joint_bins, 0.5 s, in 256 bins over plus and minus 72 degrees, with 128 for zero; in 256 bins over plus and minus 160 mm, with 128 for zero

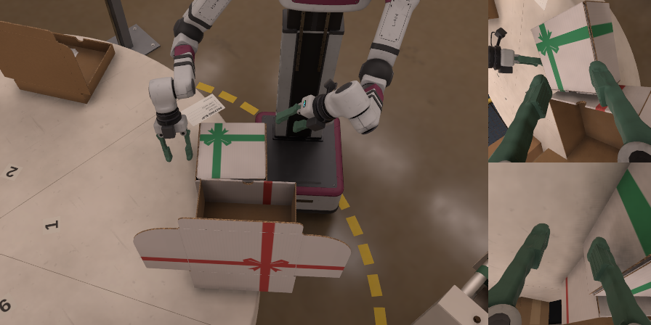R joints 1 37 102 43 -78 7, 425 -394 80, 37 15 -92, -4 99 14, 44. L joints 44 -9 76 -138 113 -147, 418 -84 251, -23 -60 -76, -3 79 -61, 44. Torso joints 797. Camera 1183 -149 1272, -53 -4 -85, -6 100 -1

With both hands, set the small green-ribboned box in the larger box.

128 136 138 134 123 136 113 129 128 128 129 129 130 112 103
